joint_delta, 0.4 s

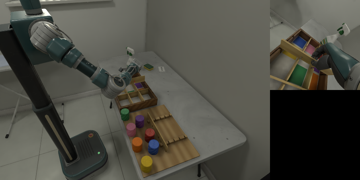R joints 40 32 -59 82 80 -53 -51, 524 -25 137, 2 7 -100, 20 98 7, 1, tips 15 38 124, 24 54 125, 6 54 125, -10 42 56, -22 42 51. Torso joints 834. Base. Camera 47 -879 815, 41 66 -63, 85 -53 0

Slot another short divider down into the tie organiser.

R495488498475503504483499t501512496i499495498m500494497r500499500l500500500 B500500500
